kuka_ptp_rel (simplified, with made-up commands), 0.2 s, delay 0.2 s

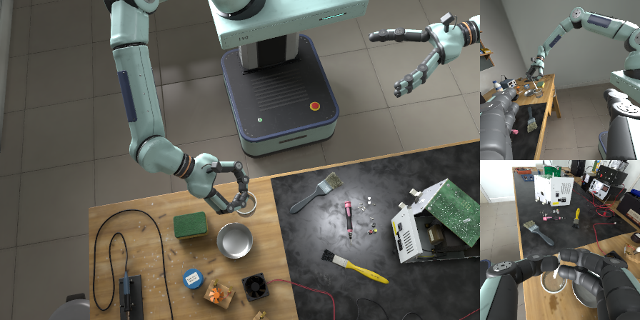R joints 29 45 11 77 15 61 -34, 743 -309 148, 37 67 -64, 89 -46 2, 0, tips 0 -13 158, 15 8 160, -15 8 160. L joints 11 30 -9 106 27 98 -86, 535 136 289, -2 -97 -22, -99 5 -11, 152, tips 0 92 177, 15 -91 178, -15 -91 178. Torso joints 480. Camera 1094 -330 1180, -40 3 -91, 24 97 -7

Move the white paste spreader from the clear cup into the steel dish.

R: PTP_REL {A1 -6.79, A2 -0.23, A3 -5.66, A4 -1.03, A5 -4.71, A6 -3.19, A7 8.49}
